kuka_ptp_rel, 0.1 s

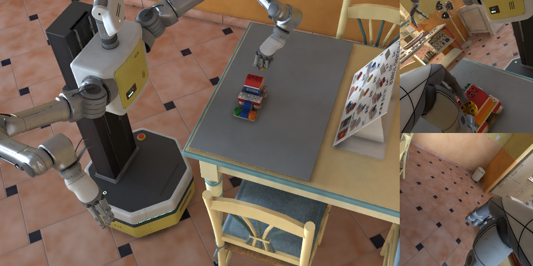R joints 82 134 -70 101 -76 70 -165, 371 -621 284, 0 0 -100, 90 -43 0, 104, tips 9 -10 133, 25 112 135, 7 113 135, -11 113 131. L joints 95 71 -82 90 146 -83 -74, 586 259 157, -7 -2 -100, 36 93 -5, 12, tips 16 -31 123, 18 -71 124, 7 -48 69, -11 -45 62. Torso joints 555. Base. Camera 1070 -1174 1608, -31 55 -78, 91 41 -7

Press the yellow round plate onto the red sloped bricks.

L: PTP_REL {A1 0.41, A2 1.02, A3 -0.43, A4 2.83, A5 -0.67, A6 3.88, A7 4.24}
L: GRIP(0.0)
